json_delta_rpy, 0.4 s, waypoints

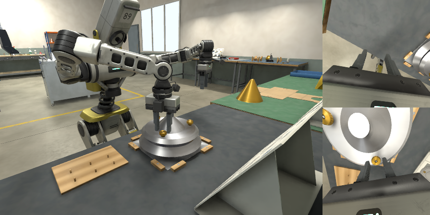R 516 -103 938, 0 0 -100, 94 34 0, 35. L 420 340 1002, 0 0 -100, 21 -98 0, 52. Base. Camera 911 -529 1224, -65 69 -34, 73 68 -1

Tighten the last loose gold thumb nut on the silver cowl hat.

{"right": {"position": {"x": -18.0, "y": -47.2, "z": 58.5}, "rotation": {"roll": 0.0, "pitch": 0.1, "yaw": 0.4}}, "left": {"position": {"x": -0.5, "y": -0.2, "z": 0.2}, "rotation": {"roll": -0.1, "pitch": -0.1, "yaw": -0.1}}, "base": {"forward": 0.1, "left": 0.1, "turn_left": 0.0}}
